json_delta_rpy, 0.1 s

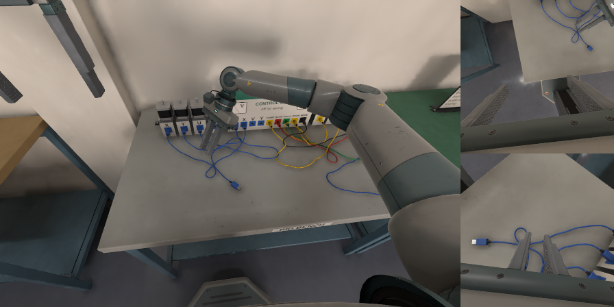R 598 24 90, -26 41 -87, 84 54 0, 27. L 455 257 423, 0 0 -100, 0 -100 0, 128. Base. Camera 133 -8 591, 65 -8 -75, -12 -99 0

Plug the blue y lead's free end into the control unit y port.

{"right": {"position": {"x": -9.5, "y": -6.6, "z": -1.0}, "rotation": {"roll": 0.1, "pitch": 0.1, "yaw": 8.6}}}
